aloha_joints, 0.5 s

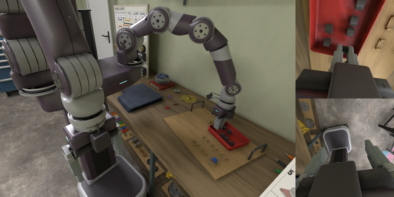R joints -3 14 26 114 0 25 3, 377 -170 236, 0 0 -100, 0 -100 0, 94. L joints 29 60 28 62 0 31 -49, 467 410 50, -1 0 -100, -34 -94 1, 14. Torso joints 796. Base. Camera 627 -252 555, -61 60 -51, 70 72 1
[0.499, 1.040, 0.495, 1.076, 0.000, 0.538, -0.848, 0.15, -0.056, 0.251, 0.462, 1.992, 0.000, 0.436, 0.056, 1.00, 0.796, 0.000, 0.000, 0.000]

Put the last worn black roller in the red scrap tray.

[0.499, 1.080, 0.494, 1.050, 0.000, 0.522, -0.847, 0.00, -0.057, 0.251, 0.462, 1.992, 0.000, 0.436, 0.057, 1.00, 0.796, 0.000, 0.000, 0.000]
